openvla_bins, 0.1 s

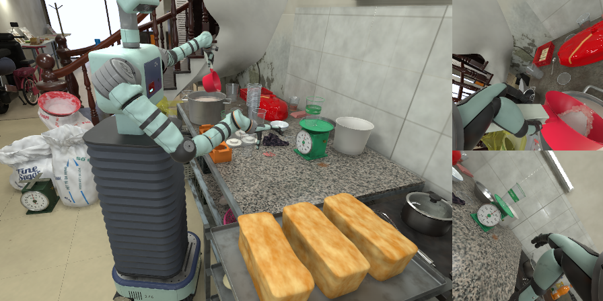R 196 -39 1158, 43 79 44, 85 -51 8, 81, tips 13 -23 96, 18 101 97, 3 101 98. L -111 -593 1793, -12 87 48, -23 45 -86, 27, tips 13 -19 105, 18 -58 105, 3 -58 105. Base. Camera 731, 3 -88 -47

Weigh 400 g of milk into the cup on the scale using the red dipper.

128 128 128 128 128 128 255 128 128 128 128 128 128 128 128 128 128 128 128 128 128 128 37 128 128 128 128 128 128 128 128 128 128 128 128
